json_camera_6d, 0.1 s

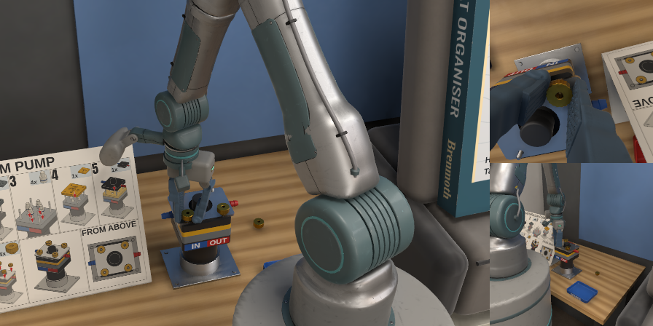R -125 101 1388, -5 81 58, -98 -16 14, 23. Base. Camera 1086, 5 -81 -59
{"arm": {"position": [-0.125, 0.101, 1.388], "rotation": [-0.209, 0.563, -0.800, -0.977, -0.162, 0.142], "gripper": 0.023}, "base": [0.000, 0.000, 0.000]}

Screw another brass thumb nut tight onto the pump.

{"arm": {"position": [-0.122, 0.098, 1.391], "rotation": [-0.663, 0.417, -0.622, -0.747, -0.418, 0.516], "gripper": 0.012}, "base": [0.000, 0.000, 0.000]}
